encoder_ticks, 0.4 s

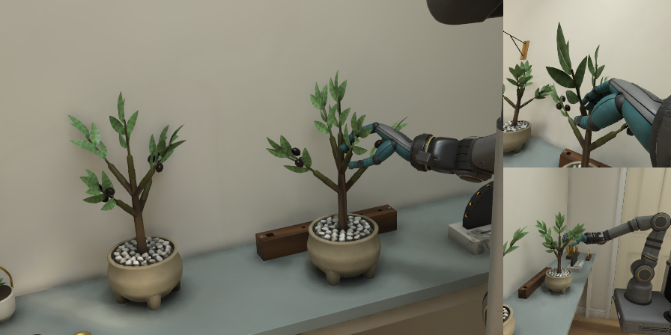R joints 3 -19 -18 135 106 54 -87, 452 42 258, 49 73 -47, 76 -10 64, 23, tips 12 22 105, 18 57 105, 4 57 105. Torso joints 383. Base. Camera -599 711 728, 85 -38 -36, -43 -90 -7
2079,1835,1848,3584,3257,2664,1054,23,12,22,105,18,57,105,4,57,105,383,0,0,2048

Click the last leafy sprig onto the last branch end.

2117,1854,1788,3461,3118,2742,1218,35,12,14,105,18,65,105,4,65,105,383,0,0,2048
